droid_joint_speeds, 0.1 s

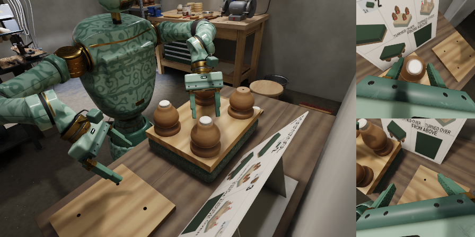R joints 89 76 -67 98 -100 76 -43, 575 -382 178, 47 40 -79, 65 -76 0, 110. L joints 113 0 -93 60 -108 64 -1, 662 -123 211, 42 -46 -78, -74 -67 0, 60. Torso joints 230. Base. Camera 952 -550 568, -56 59 -58, 75 65 -7

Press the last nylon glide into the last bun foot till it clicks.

[0.00, 0.00, 0.00, 0.00, 0.00, 0.00, 0.00, 0.00, 0.16, 0.48, -0.01, 0.51, -0.05, 0.11, 0.19, 0.45, 0.000, 0.000, 0.000, 0.00]
